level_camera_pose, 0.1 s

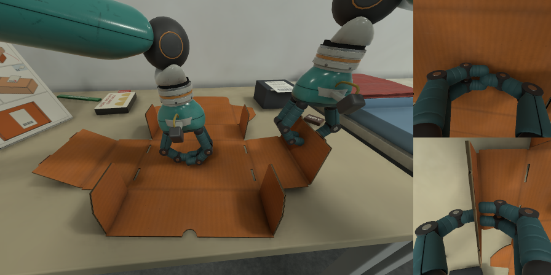R 187 205 278, -7 100 1, -100 -7 0, 0, tips 0 -13 128, 12 2 129, -12 2 130. L -35 262 277, 11 99 -5, -99 11 1, 0, tips 0 5 124, 12 1 127, -12 0 126. Base. Head 0 35. Camera 259, 0 57 82, 100 0 0
R547551320493600501400493500000t500500500i500500500m500500500 L491565319511599495401511501000t500500500i500500500m500500500 B500500500 E500500

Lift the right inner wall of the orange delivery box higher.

R544548320497600500400497500000t500508496i500494496m500493496 L491569319513599494401513501000t500491496i500506497m500507498
